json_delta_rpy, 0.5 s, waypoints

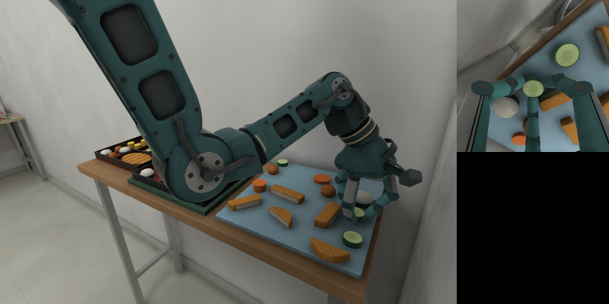R 432 -200 34, 0 0 -100, -37 93 0, 30, tips 0 -23 152, 20 12 153, -21 12 152. Base. Camera -25 -260 345, 71 60 -38, 61 -78 -9

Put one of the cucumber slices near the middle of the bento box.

{"arm": {"position": {"x": 0.6, "y": 38.4, "z": 48.5}, "rotation": {"roll": -0.1, "pitch": -0.3, "yaw": 6.0}, "grip": 0.10, "thumb": {"thumb_x": 0.0, "thumb_y": 3.6, "thumb_z": -1.3}, "index": {"index_x": -4.3, "index_y": -2.6, "index_z": -2.2}, "middle": {"middle_x": 4.3, "middle_y": -2.6, "middle_z": -1.0}}, "base": {"forward": -0.1, "left": 0.0, "turn_left": 0.0}}
